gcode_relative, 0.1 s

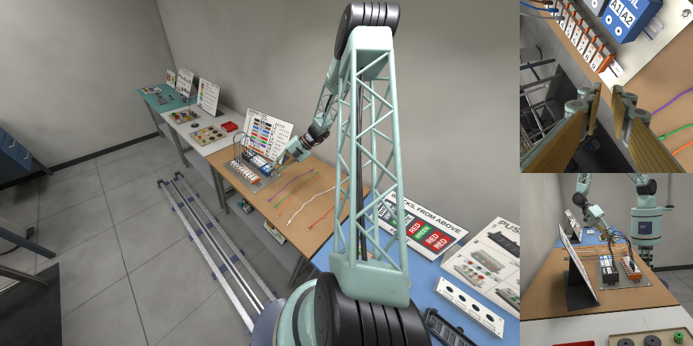R 749 -152 142, 15 67 -73, -51 -58 -63, 18. Base. Head -20 44. Camera 57 182 861, 67 -25 -70, -34 -94 0

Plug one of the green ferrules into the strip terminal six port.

G91 G1 X-19.9 Y-2.0 Z-3.7 A2.0 B8.0 C-1.4 S18.5
